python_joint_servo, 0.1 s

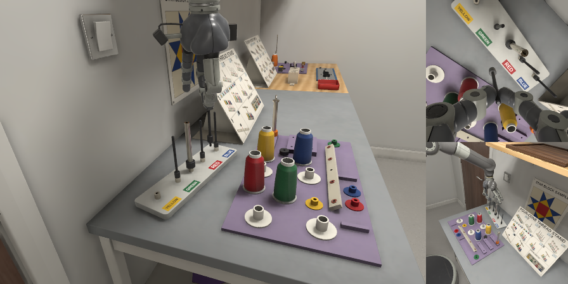R joints -2 42 -4 76 -22 69 35, 730 -26 235, 5 -8 -100, 59 -80 10, 0, tips 0 -13 175, 30 100 175, 0 11 178, -30 100 175. Torso joints 833. Base. Camera 511 503 404, 33 -83 -44, -94 -35 -4
arm.servo_j([-0.039, 0.736, -0.069, 1.321, -0.377, 1.213, 0.619])
arm.gripper.move(0.000)
arm.move_thumb(0.000, -0.013, 0.175)
arm.move_index(0.030, 0.100, 0.175)
arm.move_middle(0.000, 0.011, 0.178)
arm.move_ring(-0.030, 0.100, 0.175)
torso.move(0.833)
base.move(0.000, 0.000, 0.000)

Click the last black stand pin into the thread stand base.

arm.servo_j([-0.099, 0.845, -0.071, 1.161, -0.390, 1.270, 0.661])
arm.move_thumb(0.000, 0.003, 0.168)
arm.move_index(0.030, 0.099, 0.175)
arm.move_middle(0.000, -0.014, 0.165)
